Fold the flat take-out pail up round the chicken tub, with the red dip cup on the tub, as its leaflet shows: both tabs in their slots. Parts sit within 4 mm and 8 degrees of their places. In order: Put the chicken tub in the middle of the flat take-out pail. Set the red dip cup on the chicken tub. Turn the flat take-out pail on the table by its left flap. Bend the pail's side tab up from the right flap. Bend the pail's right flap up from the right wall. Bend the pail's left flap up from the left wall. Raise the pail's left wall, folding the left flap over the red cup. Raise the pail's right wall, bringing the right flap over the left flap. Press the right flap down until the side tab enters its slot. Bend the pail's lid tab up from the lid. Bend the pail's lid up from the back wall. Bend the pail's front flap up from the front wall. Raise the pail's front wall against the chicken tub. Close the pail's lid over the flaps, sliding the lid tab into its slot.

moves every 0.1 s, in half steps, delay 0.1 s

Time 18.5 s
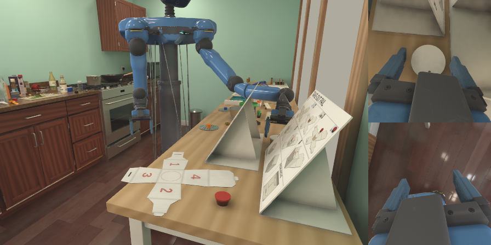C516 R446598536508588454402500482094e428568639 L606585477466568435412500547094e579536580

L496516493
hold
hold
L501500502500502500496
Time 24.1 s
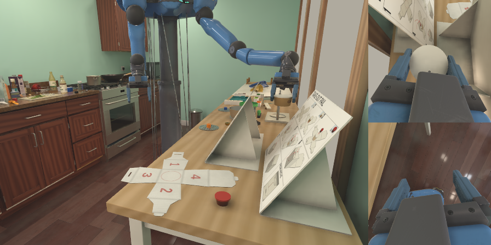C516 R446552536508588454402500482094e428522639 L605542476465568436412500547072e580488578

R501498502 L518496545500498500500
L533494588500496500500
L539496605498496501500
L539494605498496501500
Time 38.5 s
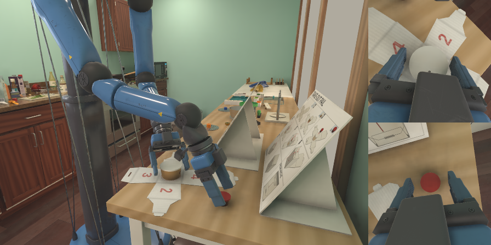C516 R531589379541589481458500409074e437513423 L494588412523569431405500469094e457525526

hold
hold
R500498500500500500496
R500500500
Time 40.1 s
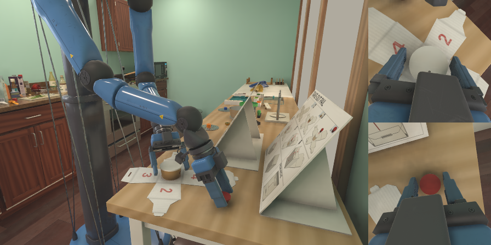C516 R531591379541589481458500409051e438511422 L494588412523569431405500469094e457525526

R500498500500500500496
R500498500500500500496
R499500503500500500496
R499500503500500500496
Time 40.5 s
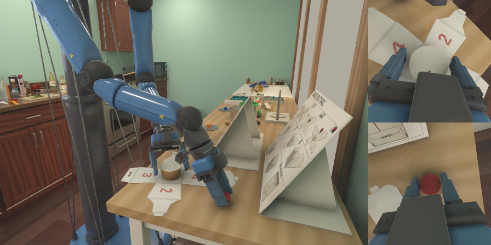C516 R531591379541589481458500409043e439511422 L494588412523569431405500469094e457525526

R500500500500500500496
hold
R500500500500500500496
R500500500500500500496
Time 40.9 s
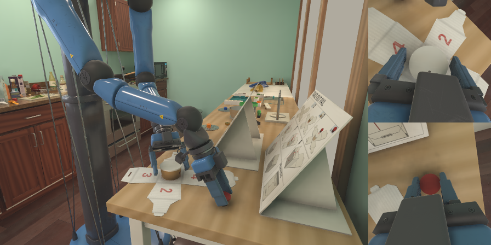C516 R531591379541589481458500409042e438511422 L494588413523568431405500469094e457525526

R500500500500500500505
hold
hold
R500470500 L497482509
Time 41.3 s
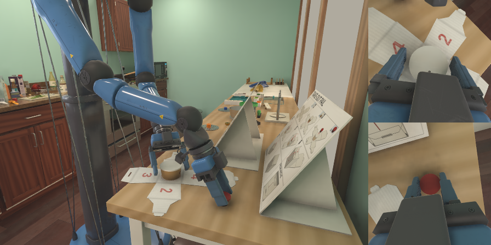C516 R531591379541589481458500409041e438511422 L494588413523568431405500469094e457525526

R495444504 L493464517
R473442527500496500500 L492456521
R451450551500492500500 L495458525502502499494
R438458563500492500500 L499468544517508501500
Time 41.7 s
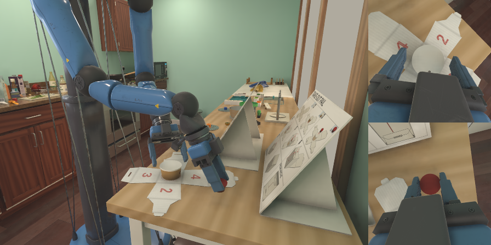C516 R527580383542589482460500408041e432515425 L493580416522569431405500469094e455525531

R436464564500492500500 L504478566533516505489
R436468564500490500500 L507492575541520504500
R436474564500490500500 L509506577543520503494
R435480566500492500500 L510514579544520505500
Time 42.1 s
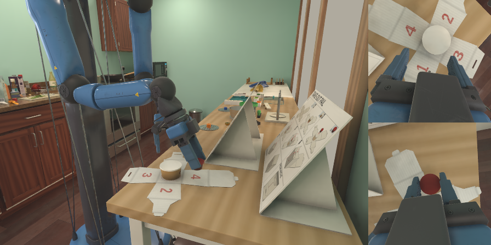C516 R513572397543589485466500406041e415522434 L493576431513584448402504482077e454525535

R433482567501492502500 L510514579544520505495
R431488567501490502500 L508516581543520503500
R436494564500490500500 L509518583543520503494
R460496540 L509520583545520503500
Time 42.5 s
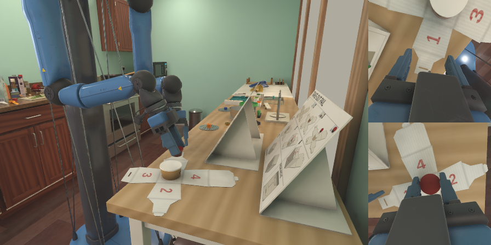C516 R498569412543589487473500404041e398525441 L495580449504597476400504499066e454525533

L511520576543520503500
L508512546526512502500
R504502499
L501502502
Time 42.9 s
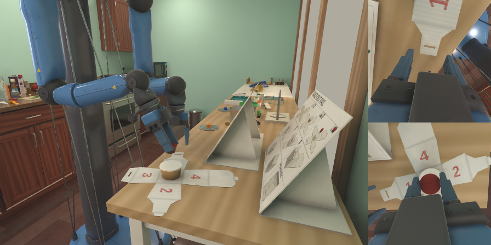C516 R495568415544589488474500403041e392525443 L497583462500600499401501510066e455525531

hold
hold
hold
hold
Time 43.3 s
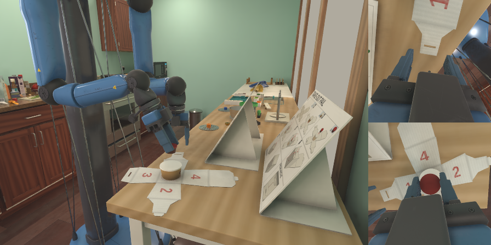C516 R495568415544589488474500403041e392525443 L497583462501600499401501510066e456525531

R500500500 L502500499
hold
hold
hold
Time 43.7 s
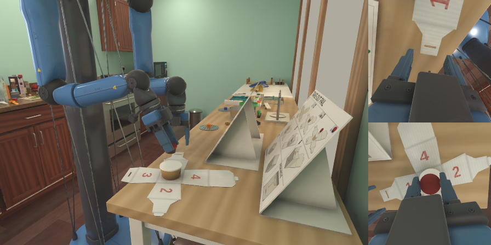C516 R495568415544589488474500403041e392525443 L497583462501600499401501510066e456525531

R497524503500500500490
R497546503
R497546503
R499534503
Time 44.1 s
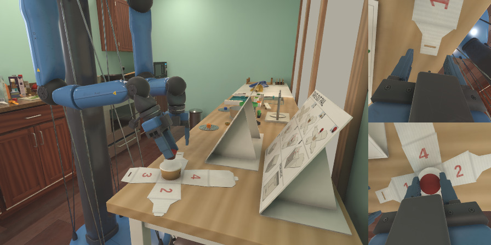C516 R494575416544589488474500403041e391525443 L497583462501600499401501510066e456525531

R499526503
R498518501500498500525
R500508500
R500502500
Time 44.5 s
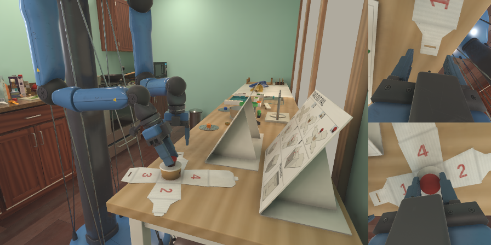C516 R494580416544589488475500403041e391525443 L497583462501600499401501510066e456525531

hold
hold
hold
hold
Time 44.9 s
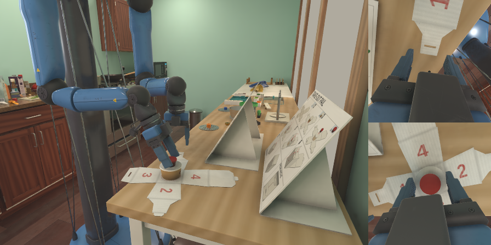C516 R494580416544589488475500403066e391525443 L497583462501600499401501510066e456525531

hold
R494480502
R489458504
R487452504
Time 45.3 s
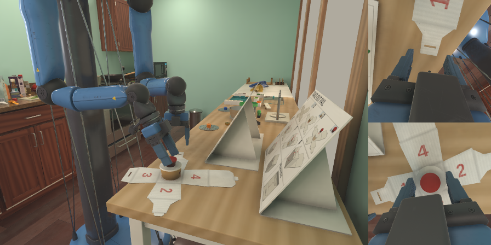C516 R493577416544589488475500403066e390525443 L497583462501600499401501510066e456525531

R485456500500498500500
R478474482497482505500
R465494463497464511500
R461502454496456514500
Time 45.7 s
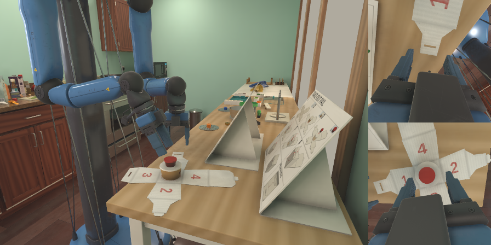C516 R489570414543590492485498401066e388525444 L497583462501600499401501510066e456525531

R462502451495454512503
R460502452495454512500
R458502452493456513500
R459502454493456513500
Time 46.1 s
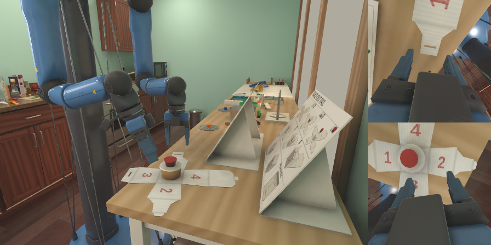C516 R479570403535594503520495402069e391525444 L497583462501600499401501510066e456525531

R461502454496456514500
R460502452496456514500
R459502450493454513500
R457502450493454513500
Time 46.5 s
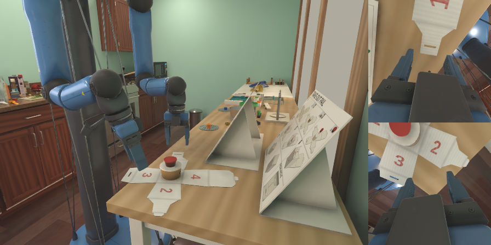C516 R470571392524597510553495415069e397525440 L497583462501600499401501510066e456525531

R457500450494456514500
R459500450494456514500
R461500454495458512500
R475500474498476507500
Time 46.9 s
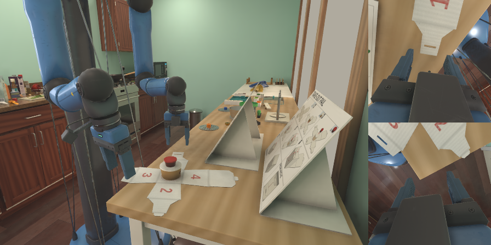C516 R461571381511599512579499439069e402524434 L497583462501600499401501510066e456525531

R493500492499492503500
hold
hold
hold
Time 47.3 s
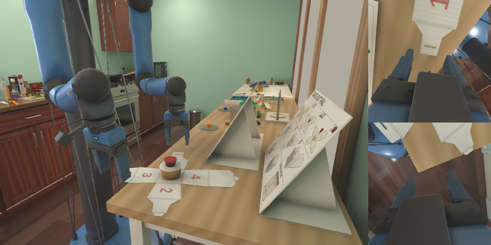C516 R459571379508599512583500445069e403524432 L497583462501600499401501510066e456525531

hold
hold
R502500499
hold
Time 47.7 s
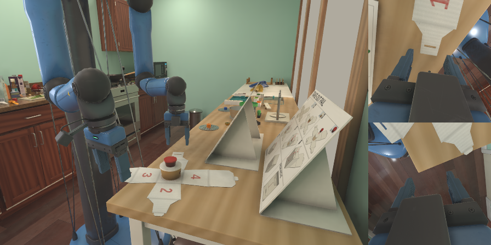C516 R459571379508599512583500444069e403524432 L497583462501600499401501510066e456525531

R500500500
hold
hold
L500526500503500501500
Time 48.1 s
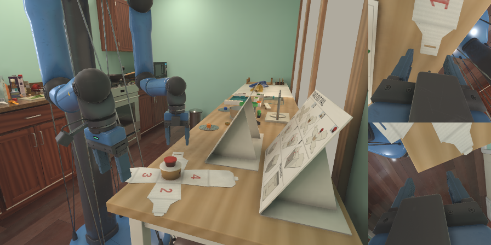C516 R459571379508599512583500444069e403524432 L497583462501600499401501510066e456525531

L500548500
L500546500
L500534500
L500524500
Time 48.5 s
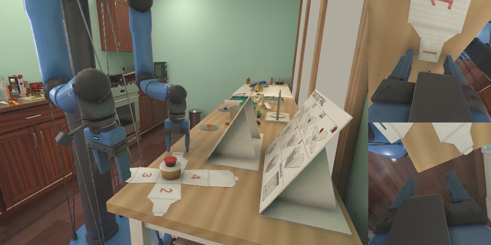C516 R459571379508599512583500444069e403524432 L497592462500600501401500510066e456525530

L500514500
L500506500
hold
L500506500500500500496
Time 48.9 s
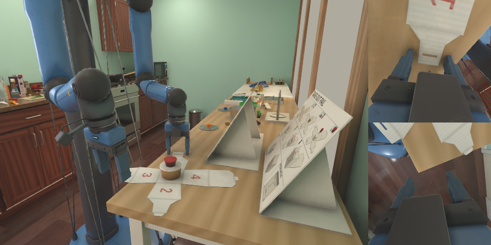C516 R459571379508599512583500444069e403524432 L497594462500600500401500510066e456525530

hold
hold
hold
L500506500500500500496
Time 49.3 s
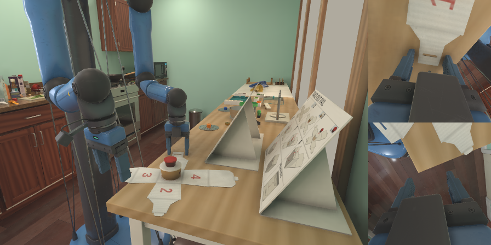C516 R459571379508599512583500444069e403524432 L497594462500600500401500510062e456525530

hold
L500506500500500500496
hold
L500506500500500500496
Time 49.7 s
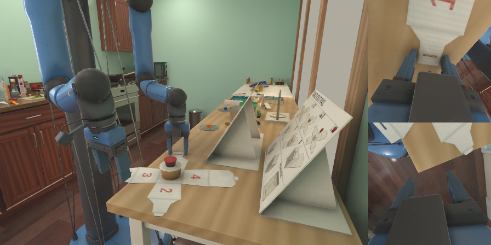C516 R459571379508599512583500444069e403524432 L497594462500600500401500510054e456525529

hold
L500506500500500500496
hold
L500506500500500500496
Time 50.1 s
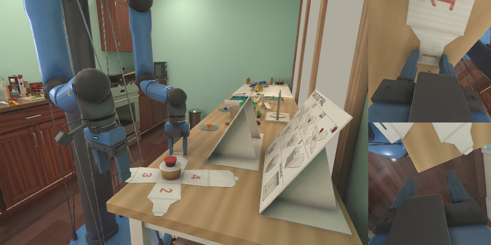C516 R459571379508599512583500444069e403524432 L497594461500600500401500510046e456525529

hold
L501506502500500500496
hold
hold
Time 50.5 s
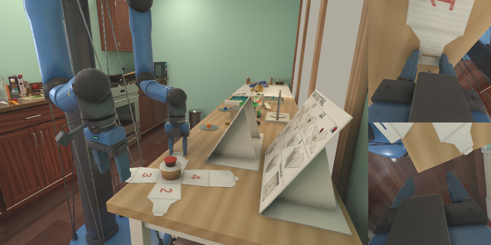C516 R459571379508599512583500444069e403524432 L497594461500600500401500510045e456525529

hold
L504498501512506498500
L513492502522512497500
L519488500526516496500
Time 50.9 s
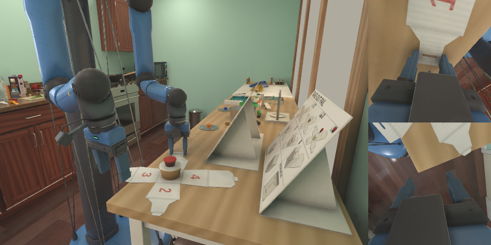C516 R459571379508599512583500444069e403524432 L498593462501600506401500513046e457525528

L520486498528516496500
L522486495527518494500
L522486495525520494500
L521486494525520492500
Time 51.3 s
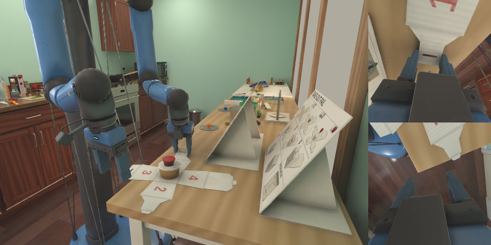C516 R459571379508599512583500444069e403524432 L503591461507596526404500527045e462524518

L521488494524522490500
L520488490524522490505
L519488488524520490500
L517488488524520489500
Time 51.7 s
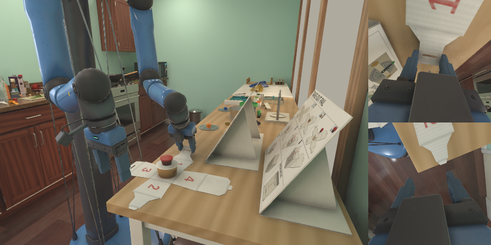C516 R459571379508599512583500444069e403524432 L507588459519589542409500542045e465521509

L515488487523520487500
L510488486523518487500
L506488486523514487521
L504492492514508491500
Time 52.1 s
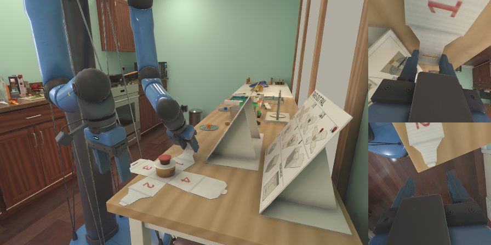C516 R459571379508599512583500444069e403524432 L510585456534577553416500554045e466518499

L501498497
hold
hold
hold
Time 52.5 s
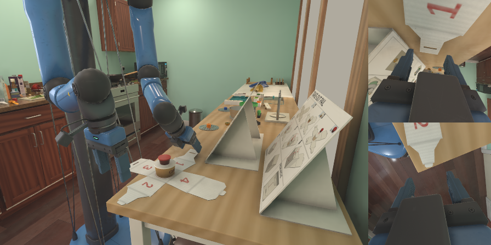C516 R459571379508599512583500444069e403524432 L511585456537574556417500556066e466517496

hold
hold
L493474492
L489452485498498501496
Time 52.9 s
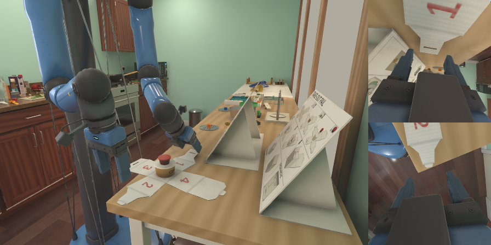C516 R459571379508599512583500444069e403524432 L510584456537574556417499556066e466517496

L483466480482490501500
L477490480463482503500
L476500478455478503500
L476500478454478506500
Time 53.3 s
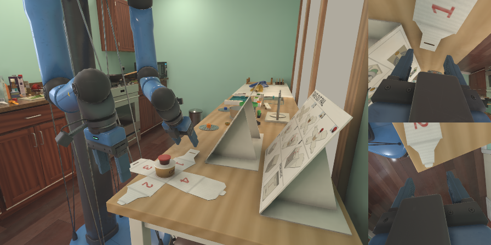C516 R459571379508599512583500444069e403524432 L506578451531584543412508547066e465519500

L476500478454478506496
L478498475453478504496
L478496475453478504496
L478496475454478506496
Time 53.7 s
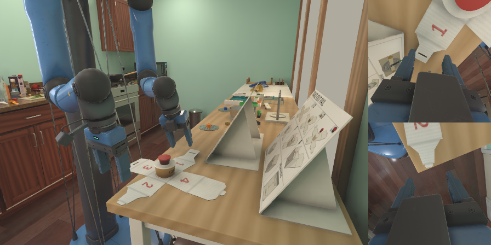C516 R459571379508599512583500444069e403524432 L501578445523596515405519526056e462522511

L478496475456478505496
L480494475455478503496
L480494475453478504496
L480494475454478506496
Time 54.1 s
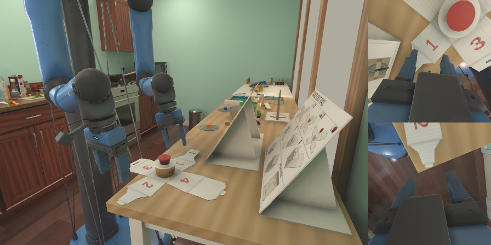C516 R459571379508599512583500444069e403524432 L496577440520597484402521502048e458524523

L480492475454478506496
R500504500498500501500 L480490475453478504496
R498524501495500504500 L480490477453478504496
R498546501492500507500 L481490479453480504496
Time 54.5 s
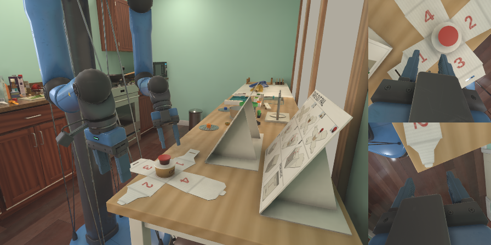C516 R459572379507599510583500444069e403524432 L492575434522586454403513479040e454525535

R499554503490500507500 L483488478453480504496
R499550503489500505500 L485488479457480503496
R498530501493500504500 L490494486473488502496
L494500495492496500496
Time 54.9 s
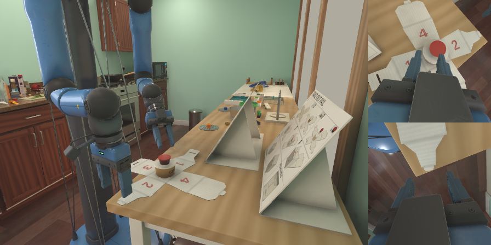C516 R459583379502600504583500444069e402524434 L488572429528568433408501462032e451524545

L500500500500500500496
L500500500500500500496
R500500500 L500500500500500500496
L500500500500500500496
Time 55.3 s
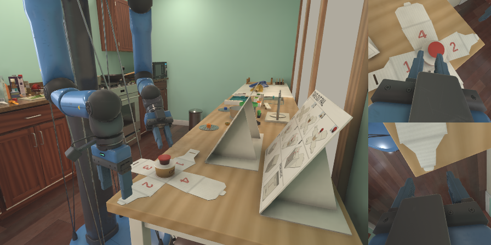C516 R459584379502600503583500444069e402524435 L488572429529567432408500461024e451524546

L500500500500500500496
R500502500500500500497 L500500500500500500496
R500520500499502498500 L500500500500500500496
R500540500 L500500500500500500496
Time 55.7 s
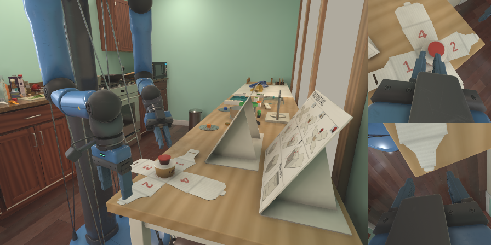C516 R459585379502600503583500444069e402524435 L488572429529567432408500461016e451524546

R498542501 L500500500500500500496
R500532500500500500497 L500498500500500500496
R500522500 L500498500500500500497
R500514500500500500497
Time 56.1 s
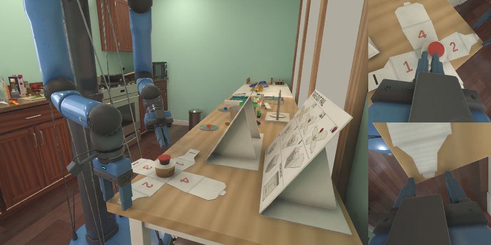C516 R459593379502600503583500444063e402524434 L488572429529567432408500461007e451524546

R500506500 L500500500500500500497
R500504500500500500497
L500500500
R502504499499500498497
